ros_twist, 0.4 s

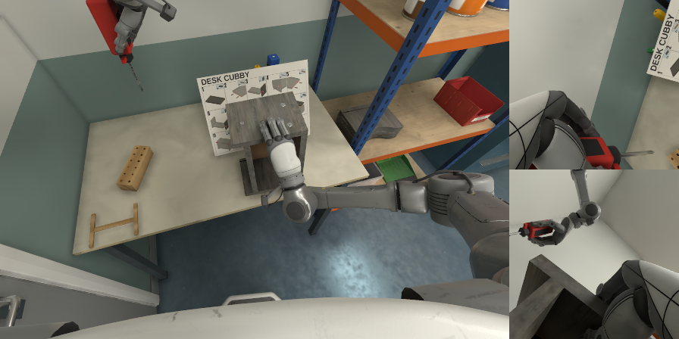R 579 -80 1108, 99 15 -1, -2 20 98, 11, tips 15 29 134, 25 57 135, 5 56 134, -11 55 129. L 682 235 1293, 0 56 -83, -100 8 5, 36, tips 14 -24 134, 21 -77 136, 7 -75 135, -11 -73 131. Base. Head -5 56. Camera 131 -6 1572, 55 -5 -83, -9 -100 0

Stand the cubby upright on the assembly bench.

right_twist: {linear: {x: -0.023, y: 0.147, z: 0.002}, angular: {x: -0.47, y: -0.06, z: 0.01}}
right_gripper: {position: 0.000}
right_thumb: {thumb_x: 0.000, thumb_y: 0.000, thumb_z: 0.000}
right_index: {index_x: 0.000, index_y: 0.000, index_z: 0.000}
right_middle: {middle_x: 0.000, middle_y: -0.003, middle_z: -0.002}
right_ring: {ring_x: 0.000, ring_y: 0.000, ring_z: 0.000}
left_twist: {linear: {x: -0.002, y: -0.001, z: 0.001}, angular: {x: 0.00, y: 0.00, z: 0.00}}
left_gripper: {position: 0.020}
left_thumb: {thumb_x: 0.000, thumb_y: 0.000, thumb_z: 0.000}
left_index: {index_x: -0.002, index_y: 0.001, index_z: 0.000}
left_middle: {middle_x: 0.000, middle_y: 0.000, middle_z: 0.000}
left_ring: {ring_x: -0.001, ring_y: -0.003, ring_z: 0.001}
cmd_vel: {linear: {x: 0.000, y: 0.000}, angular: {z: 0.000}}
head: {pan: 0.00, tilt: 0.00}
